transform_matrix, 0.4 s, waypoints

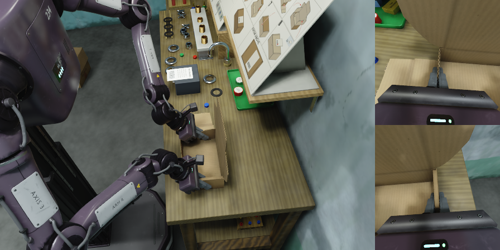R 452 -107 33, 60 -1 -80, -1 -100 1, 9. L 469 103 25, 67 0 -74, -1 -100 -1, 2. Base. Camera 416 -567 916, -1 64 -77, 99 -8 -8
right matrix: 0.802 -0.012 0.597 0.452 -0.006 -1.000 -0.012 -0.107 0.597 0.006 -0.802 0.033; gripper: 0.009
left matrix: 0.741 -0.012 0.672 0.469 -0.013 -1.000 -0.004 0.103 0.672 -0.005 -0.741 0.025; gripper: 0.002
base: 0.000 0.000 0.000

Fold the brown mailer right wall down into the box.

right matrix: 0.809 -0.023 0.588 0.448 -0.019 -1.000 -0.012 -0.108 0.588 -0.002 -0.809 0.022
left matrix: 0.737 -0.014 0.676 0.470 -0.019 -1.000 -0.001 0.103 0.675 -0.012 -0.737 0.024; gripper: 0.000
